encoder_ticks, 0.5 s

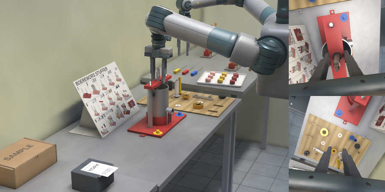R joints 117 47 -113 101 -73 84 -54, 605 -301 297, 0 0 -100, 97 24 0, 33. L joints 108 9 -112 85 -70 73 -21, 625 -21 220, 0 1 -100, -100 3 0, 44. Torso joints 703. Camera -260 1982 884, 41 -85 -32, -90 -43 0
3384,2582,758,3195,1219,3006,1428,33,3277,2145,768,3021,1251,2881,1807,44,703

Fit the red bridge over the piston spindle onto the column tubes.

3384,2582,758,3196,1218,3005,1429,33,3275,2146,767,3022,1248,2878,1808,33,703
